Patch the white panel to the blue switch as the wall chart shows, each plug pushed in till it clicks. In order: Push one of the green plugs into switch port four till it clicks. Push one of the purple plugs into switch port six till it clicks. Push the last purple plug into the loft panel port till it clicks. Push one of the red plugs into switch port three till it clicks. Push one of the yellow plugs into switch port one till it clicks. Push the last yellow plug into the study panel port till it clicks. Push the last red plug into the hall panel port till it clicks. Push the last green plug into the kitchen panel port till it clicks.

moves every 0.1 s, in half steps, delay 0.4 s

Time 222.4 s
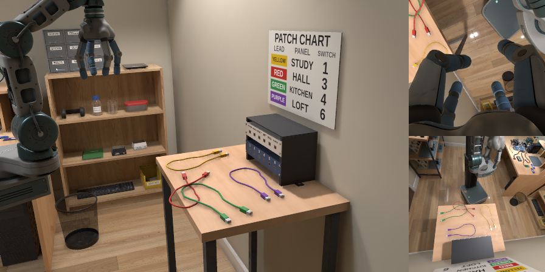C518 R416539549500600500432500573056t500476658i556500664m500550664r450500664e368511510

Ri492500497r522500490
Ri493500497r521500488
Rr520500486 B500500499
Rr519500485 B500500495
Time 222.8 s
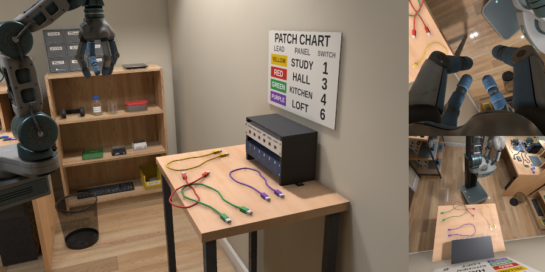C518 R416539549500600500432500573028t500478657i544500661m500525659r482500657e368511510

Rr517500484 B500500486
Rr516500483 B500500476
Rr511500485 B500500466
Rr507500488 B500500458
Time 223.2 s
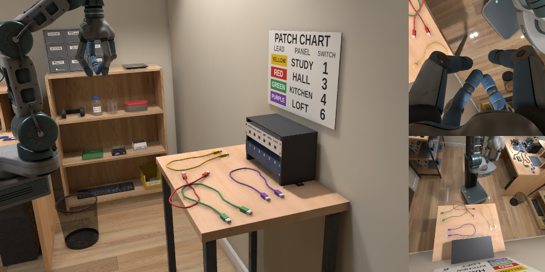C518 R416539549500600500432500573026t500478657i538500658m500523658r504500644e368511510

R501500499r504500490 B500500450
R500500497r502500491 B500500444
Rr501500492 B500500437
Rr501500492 B500500432
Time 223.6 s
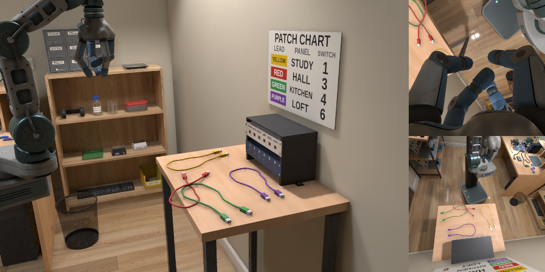C518 R418539541500600500438500579026t500478657i537500658m500523658r521500626e367511508

Rr501500492 B500500427
Rr500500492 B500500424
Rr500500492 B500500421
Rr499500492 B500500419
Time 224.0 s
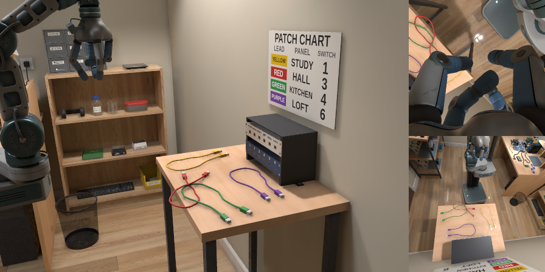C518 R420539524500600500453500588026t500478657i537500658m500523658r524500615e364511500

Rr499500492 B500500419
B500500420
B500500422
B500500425
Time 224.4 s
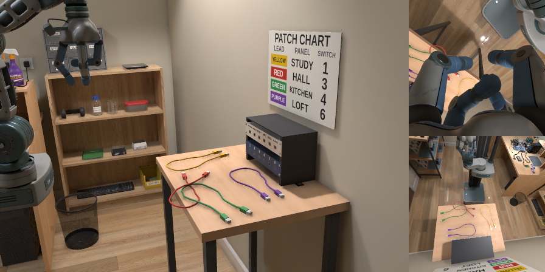C518 R418539501500600500475500597026t500478657i537500658m500523658r524500605e358511492

B500500429
B500500434
B500500440
B500500447
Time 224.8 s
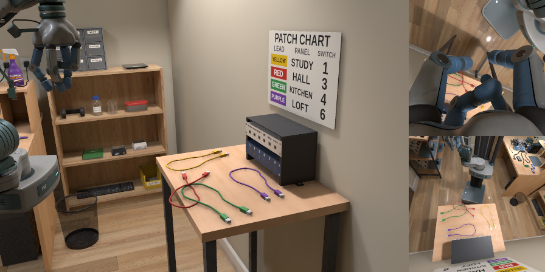C518 R410539479500600500499500600026t500478657i537500658m500523658r524500599e349511484

B500500455
B500500463
B500500472
R501500501 B500500481
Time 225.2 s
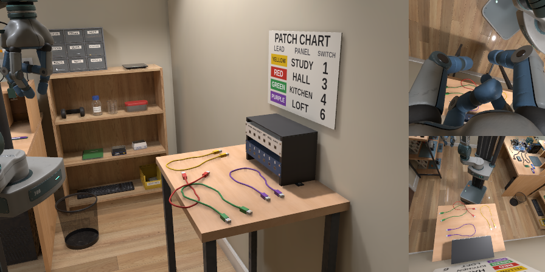C518 R400539463500600500519500598026t500478657i537500658m500523658r524500598e341511479

B500500490
B503500500
B512500514
R503500500 B524501529
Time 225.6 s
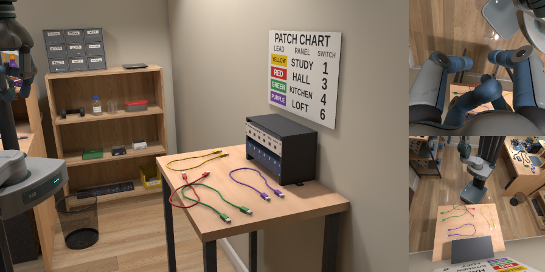C518 R393539455500600500529500596026t500478657i537500658m500523658r524500598e336511478

R508502500 B536502544
B547502554
R504500501 B555503561
B560504568
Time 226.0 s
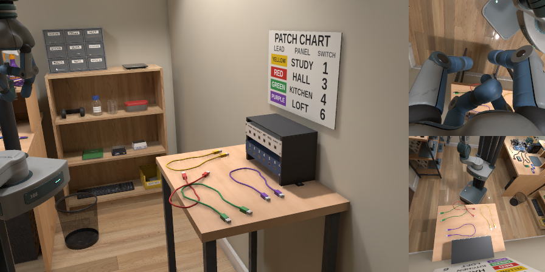C518 R397539455500600500528500596026t500478657i537500658m500523658r524500598e338511477

B562504572
R500500503 B562504569
B559504566
B553503560
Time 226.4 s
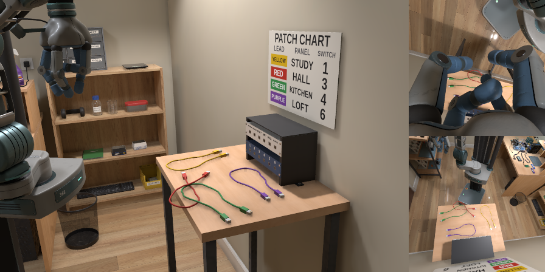C518 R429539464500600500511500599026t500478657i537500658m500523658r524500598e364511475

B545503550
R496498499 B535502539
B523501525
B511501509
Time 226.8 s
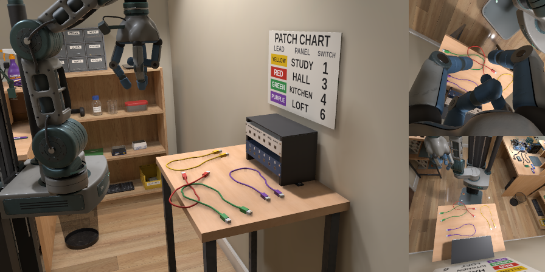C518 R465539483500600500489500599026t500478657i537500658m500523658r524500598e400511480

R496498496
hold
hold
hold
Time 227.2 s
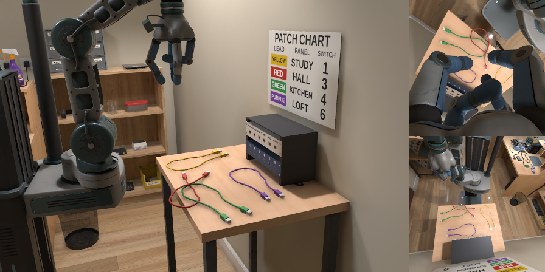C518 R482539495500600500479500598026t500478657i537500658m500523658r524500598e420511486

Rt500504500i490500502m500495500 B500500500
Ri484500498
Ri478500492
Ri478500491
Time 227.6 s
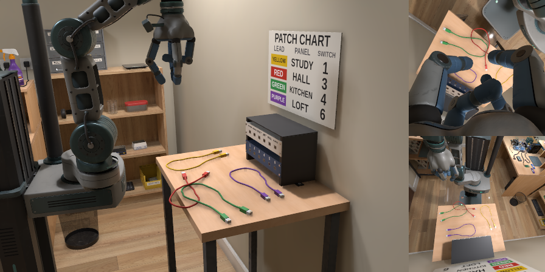C518 R482539494500600500479500598026t500478657i537500658m500523658r524500598e420511486

Rt500501500i479500489
Ri480500487
Ri481500486
Ri483500485
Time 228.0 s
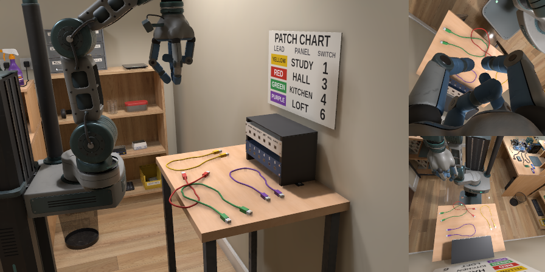C518 R482539494500600500479500598018t500481657i520500654m500518658r524500598e420511486

Ri485500486
Ri489500489
hold
hold
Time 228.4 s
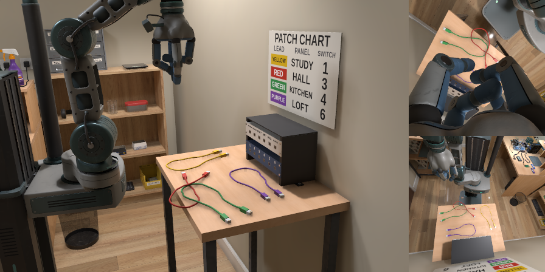C518 R482539494500600500479500598017t500482657i496500640m500518658r524500598e420511486

hold
R501502501500504500500i497500497
R506506503500510500500
R510510507501516499500
R513512509503522500500
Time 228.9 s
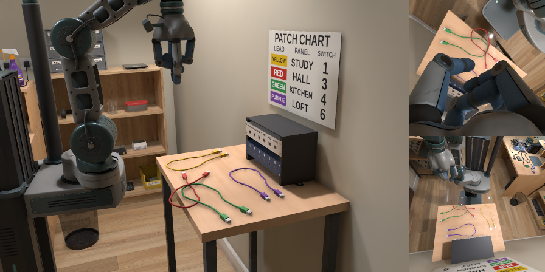C518 R482539494500600500479500598017t500482657i486500630m500518658r523500597e420511486

R516516512503528500500
R522522515503534500500
R523526516501540499500
R525530518501548499500
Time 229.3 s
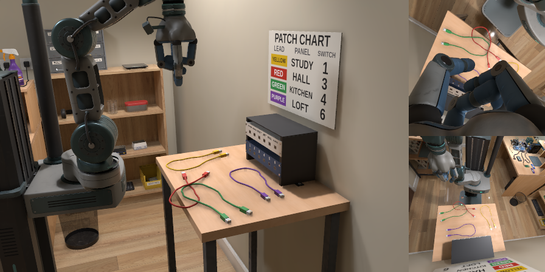C518 R483541496500600501490499599017t500482657i486500630m500518658r523500597e421511486

R528534520503554500500e510500498
R529538522503560500500e513500495
R530540520503564500500
R530544520501570499500
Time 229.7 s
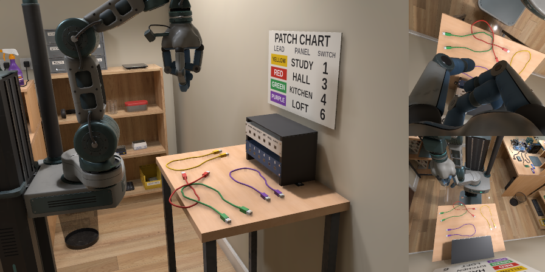C518 R487545498501600502514498599017t500482657i486500630m500518658r523500597e422511487

R532550522501574499500
R530552520500578497500
R529554519500582497500
R527556517500584494500e514500502
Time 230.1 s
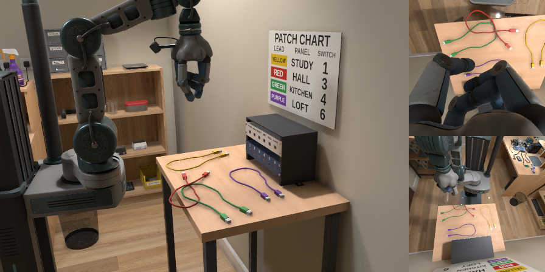C518 R494553503502600503555496583017t500482657i486500630m500518658r523500597e425511487

R526558513500588494500
R523560511498588493500
R523560508497590492500
R521560506497590489500
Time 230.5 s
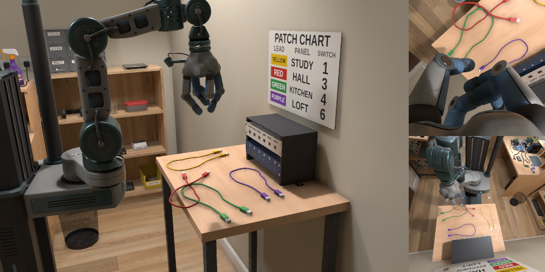C518 R500565507504600501592496540017t500482657i486500630m500518658r523500597e428511489

R518560501497590486500
R514558497497590483500
R514556494497588480500
R512552490498584479500
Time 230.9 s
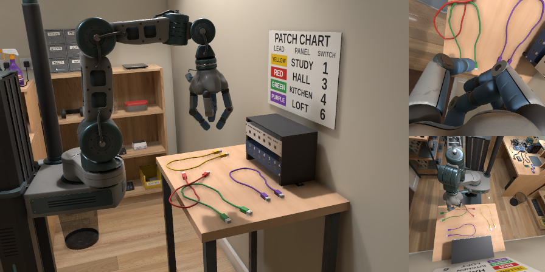C518 R506578508508600495597491477017t500482657i486500630m500518658r523500597e432511490

R511550485498582476500
R509546484498578473500
R508540486498574470500
R508536483499570469500
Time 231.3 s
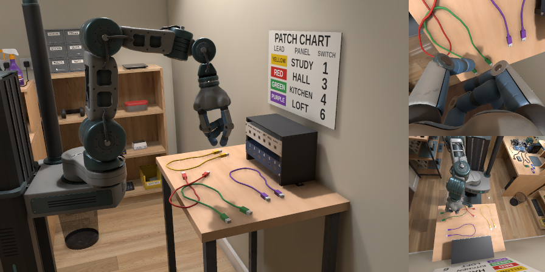C518 R509590507514598485562479424017t500482657i486500630m500518658r523500597e435512493

R508532480500564467500
R506528481502558469500
R505522483503554467500
R505518483503550467500
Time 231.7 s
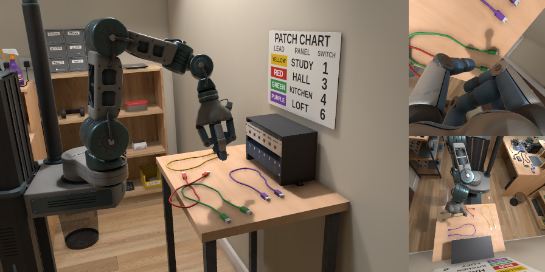C518 R511599504521594473508471405017t500482657i486500630m500518658r523500597e438512495

R505516483503544470500
R507512484502538472500
R507510487503532473500
R505508489503528476500
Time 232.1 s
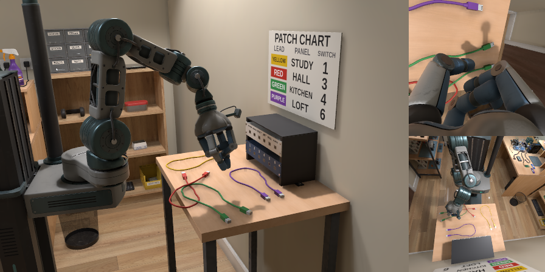C518 R513605499530588463457477412017t500482657i486500630m500518658r523500597e440512498

R502506489504524479500
R504504493504518481500
R503502494502514486500
R501500496503510491500
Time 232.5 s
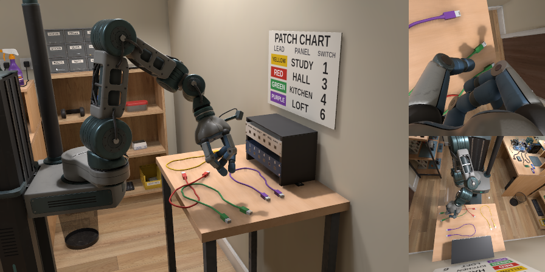C518 R514607496536583457436488424017t500482657i486500630m500518658r523500597e441513500

R500500497503506494500
hold
hold
hold
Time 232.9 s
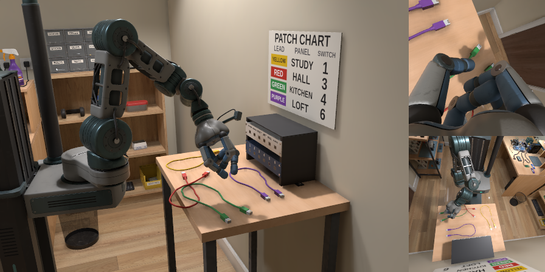C518 R515608494540579454426498433017t500482657i486500630m500518658r523500597e442513501

R503516500494500495500
R504534498488500489500
R506548497483502486500
R504552496481502485500e540538565
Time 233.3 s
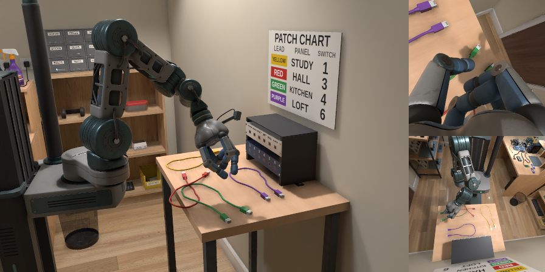C518 R515608494540579454425500434017t500482657i486500630m500518658r523500597e442513501

R503546497483500486500e530544558
R500534494488500489500
R501518499
hold
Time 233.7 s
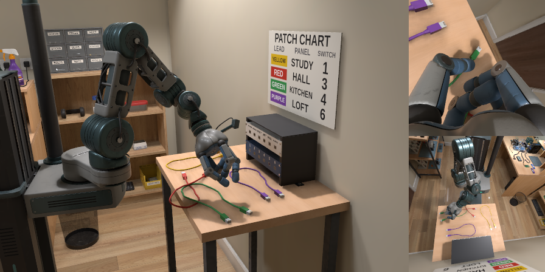C518 R516615493545571446424500435017t500482657i486500630m500518658r523500597e447515508

hold
hold
hold
R511514485
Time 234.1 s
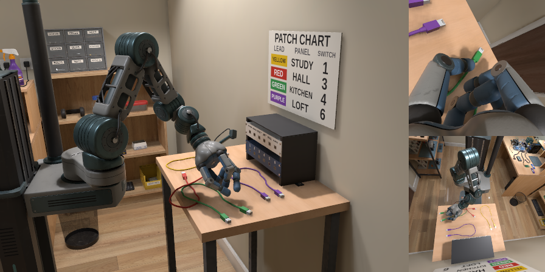C518 R517621493550564442424500435017t500482657i486500630m500518658r523500597e453522517

R522526474e521522495
R530532468500498500500e527528492
R529532469e528526493
R519528477
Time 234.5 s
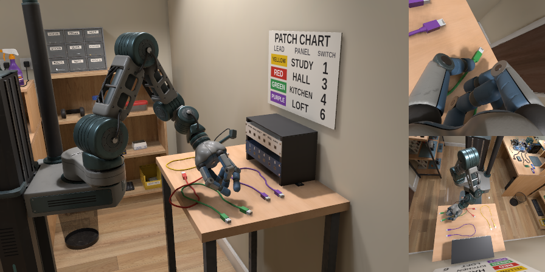C518 R517622492550564442424500435017t500482657i486500630m500518658r523500597e453523517

R509524487
R503514497
hold
hold
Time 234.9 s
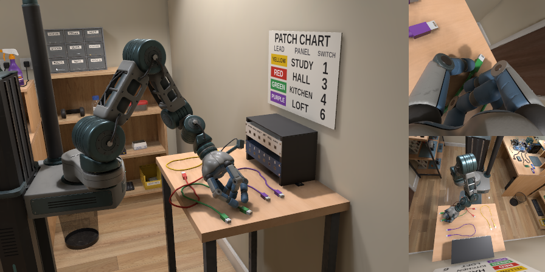C518 R522628486550564442424499435017t500482657i486500630m500518658r523500597e458527516

Rt500506500m500494500
hold
hold
Rt500505499m500494499
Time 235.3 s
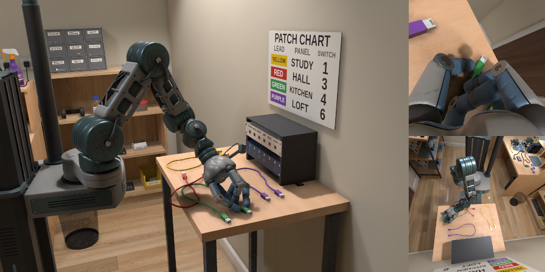C518 R523630485550564442424500434017t500482657i486500630m500518658r523500597e460529516

Rt500507498m500491497
Rt500509497m500488496
Rt500510496m500486494
Rt500511495m500483492
Rt500512493m500482490
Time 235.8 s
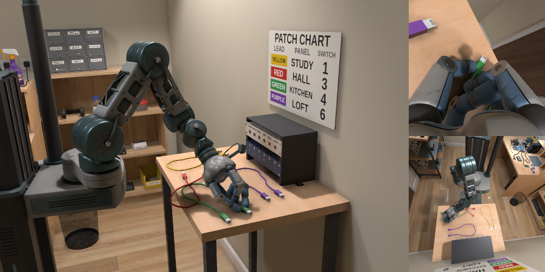C518 R523630485550564442425500434010t500486658i486500630m500515659r523500597e460529516

hold
hold
R500482500500490500500
R500460503499480499500
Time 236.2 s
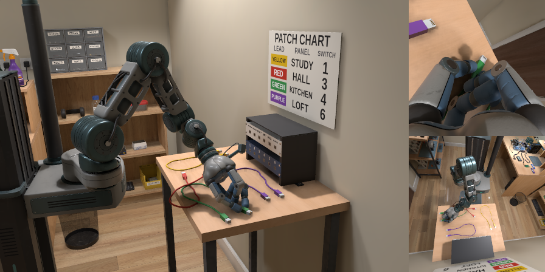C518 R523630485550564442425500434008t500487659i486500630m500514660r523500597e460529516

R499442516497470494500
R500438533496462493500e434468463
R502440551493456493500e425478463
R502444562494456492500
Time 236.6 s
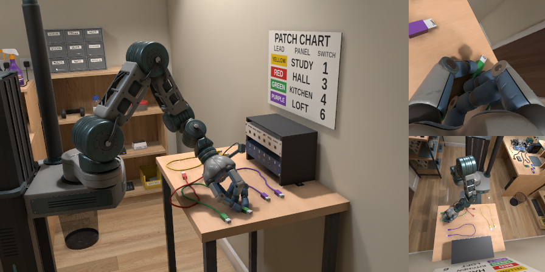C518 R523627485553564444428499431007t500488658i486500630m500514659r523500597e456526513

R507448572496454493500
R508456576497452494500
R507464575498452496500e461484466
R507474578499454499500e468490470
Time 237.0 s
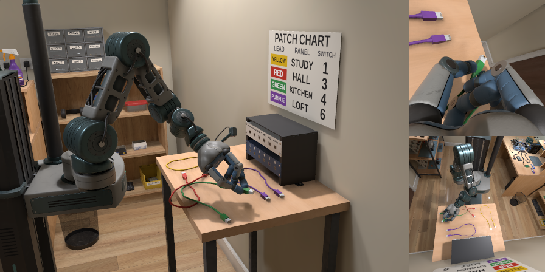C518 R524615493569559459449499414007t500488658i486500630m500514659r523500597e443520507

R508490576500456500500
R511504576500460503500
R509520569500466503500
R509528563499468504500
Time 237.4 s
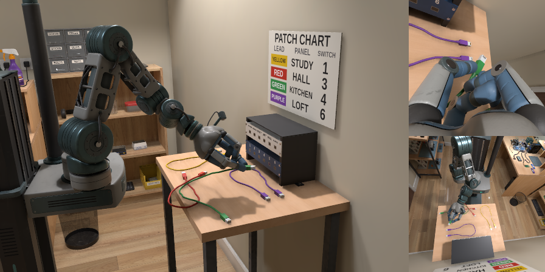C518 R525607508580556480477499403007t500488658i486500630m500514659r523500597e436516502

R508534559500472506500
R509536558500474506500
R512536555499476507500
R513532551499478507500
